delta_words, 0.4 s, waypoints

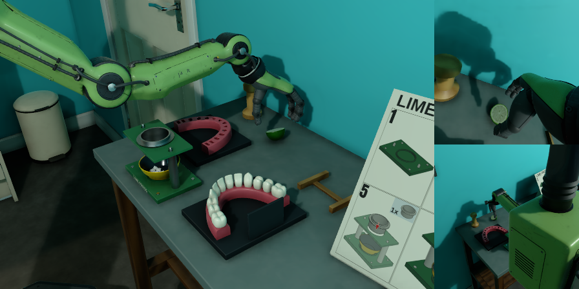R 107 527 1005, 0 100 0, 97 0 26, 72, tips 15 3 124, 21 90 125, 4 91 125, -13 91 122. Base. Camera 589, -4 51 86, 100 7 0

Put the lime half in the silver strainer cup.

R down 40 near 1 ccw 1 close 1t500500500i500500500m500499500r500499500
